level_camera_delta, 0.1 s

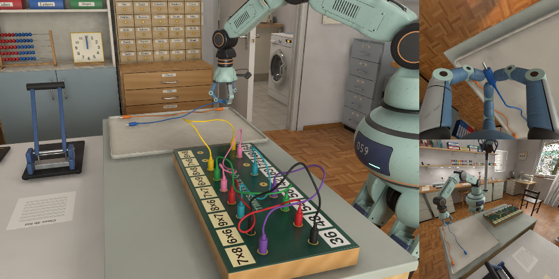R 62 385 1376, 1 100 1, -63 2 -78, 16, tips 0 -16 132, 14 8 133, -13 7 131. Base. Camera 436, 0 37 93, 100 0 0

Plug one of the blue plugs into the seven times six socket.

R501496500500500501485t500502499i497497498m502500499
